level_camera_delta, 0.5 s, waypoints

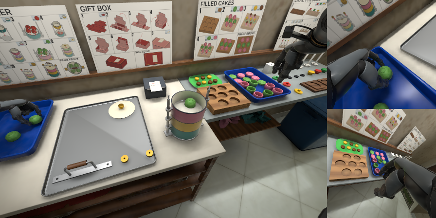R 412 250 442, 1 100 0, 40 0 92, 42, tips 17 18 124, 26 76 125, 6 76 125, -13 40 67. L -608 477 441, 20 98 -1, 3 -2 -100, 26, tips 17 -17 124, 26 -75 125, 6 -44 72, -13 -40 64. Base. Head -7 43. Camera 511, 0 69 73, 100 0 0

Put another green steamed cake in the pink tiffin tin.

R501500499500500500499t500500500i500500500m500500500r500500499 L500378499500500500484t500494499i500504500m500500496r500499497 B500500500 E501500
